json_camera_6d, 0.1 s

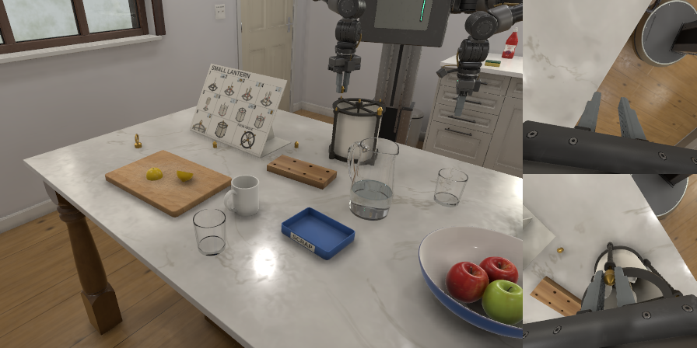R 305 -322 1403, 0 87 49, 93 -18 32, 16. L 701 -225 1318, 2 87 48, 40 -45 80, 28. Base. Camera 622, 0 -87 -48
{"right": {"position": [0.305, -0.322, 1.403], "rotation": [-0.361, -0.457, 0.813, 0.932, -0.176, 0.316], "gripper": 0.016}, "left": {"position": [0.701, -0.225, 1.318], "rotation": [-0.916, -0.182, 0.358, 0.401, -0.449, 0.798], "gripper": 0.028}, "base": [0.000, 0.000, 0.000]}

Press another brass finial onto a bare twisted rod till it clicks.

{"right": {"position": [0.305, -0.317, 1.406], "rotation": [-0.361, -0.455, 0.814, 0.932, -0.176, 0.316], "gripper": 0.000}, "left": {"position": [0.701, -0.226, 1.318], "rotation": [-0.916, -0.182, 0.358, 0.401, -0.449, 0.798], "gripper": 0.028}, "base": [0.000, 0.000, 0.000]}
